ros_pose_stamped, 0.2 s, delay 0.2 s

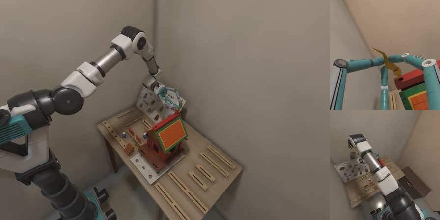R -108 -708 408, -100 -5 3, -5 58 -81, 11, tips 0 -7 198, 13 7 199, -12 6 199. Base. Camera -578 -183 1037, 54 -48 -69, -61 -79 7
pose: {position: {x: -0.1075, y: -0.7084, z: 0.4080}, orientation: {x: -0.305, y: -0.627, z: 0.343, w: 0.629}}
gripper: {position: 0.0110}
thumb: {thumb_x: 0.0000, thumb_y: -0.0074, thumb_z: 0.1980}
index: {index_x: 0.0132, index_y: 0.0068, index_z: 0.1992}
middle: {middle_x: -0.0121, middle_y: 0.0057, middle_z: 0.1990}
base: {forward: 0.0000, left: 0.0000, turn_left: 0.000}

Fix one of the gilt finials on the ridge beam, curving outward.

pose: {position: {x: -0.1074, y: -0.7080, z: 0.3977}, orientation: {x: -0.302, y: -0.625, z: 0.345, w: 0.632}}
gripper: {position: 0.0000}
thumb: {thumb_x: 0.0000, thumb_y: -0.0055, thumb_z: 0.1973}
index: {index_x: -0.0005, index_y: 0.0035, index_z: 0.1945}
middle: {middle_x: 0.0008, middle_y: 0.0044, middle_z: 0.1952}
